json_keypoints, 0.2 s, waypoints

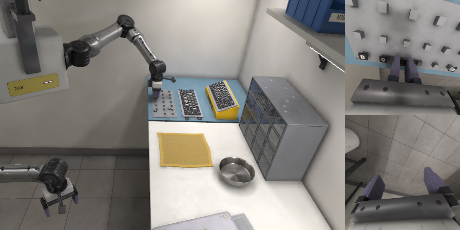R 561 -84 695, 0 0 -100, 0 -100 0, 94. L 164 623 778, 0 0 -100, 84 -54 0, 15. Camera 1301 -225 1591, -63 55 -55, 61 79 9
{"right": {"points": [560.8, -83.6, 815.0, 560.8, -26.6, 695.0, 560.8, -140.6, 695.0]}, "left": {"points": [164.5, 622.4, 898.1, 179.2, 613.5, 778.1, 149.7, 632.4, 778.2]}}

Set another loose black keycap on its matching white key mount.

{"right": {"points": [560.8, -83.5, 814.9, 560.8, -26.5, 694.9, 560.7, -140.5, 694.9]}, "left": {"points": [167.9, 628.7, 908.1, 176.3, 623.8, 788.1, 159.5, 634.6, 788.2]}}
